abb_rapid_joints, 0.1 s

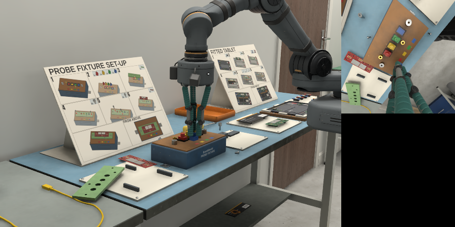R joints -42 -23 38 80 -20 74 59, 350 496 96, 0 0 -100, -25 -97 0, 12. Torso joints 664. Base. Camera -339 1498 429, 59 -77 -23, -79 -61 1
MoveAbsJ [-42.4,-23.4,37.7,79.7,-20.3,73.5,59.4], vmax, fine, tool0;
g_MoveTo 11.6;
Set_torso [664.0];
Set_base [0.0,0.0,0.0];

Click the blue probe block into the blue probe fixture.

MoveAbsJ [-42.5,-23.3,37.7,79.3,-20.5,74.2,59.2], vmax, fine, tool0;
g_MoveTo 8.9;
Set_base [0.0,0.2,0.0];
